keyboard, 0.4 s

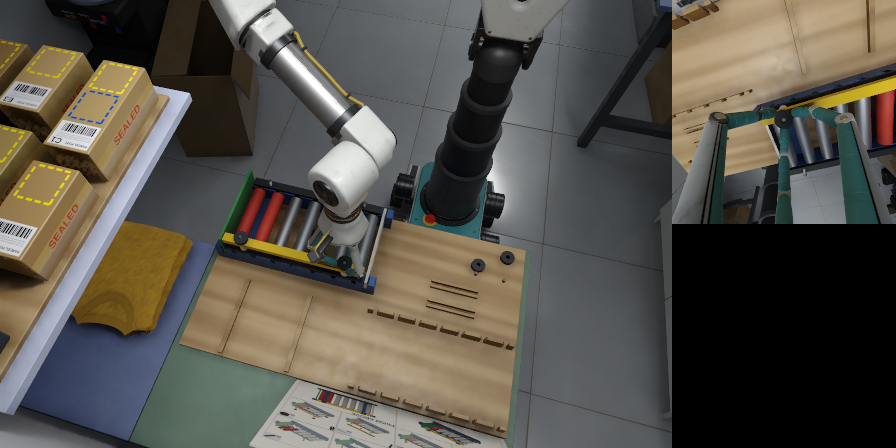R 3 869 404, 1 100 0, -45 0 89, 27, tips 0 -19 199, 17 10 199, -17 10 199. Base. Camera 1765, -1 87 49, 100 2 0

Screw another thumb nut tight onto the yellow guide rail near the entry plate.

> e50 x18 thumb 0 10 -3 index -11 -7 -4 middle 11 -8 -5
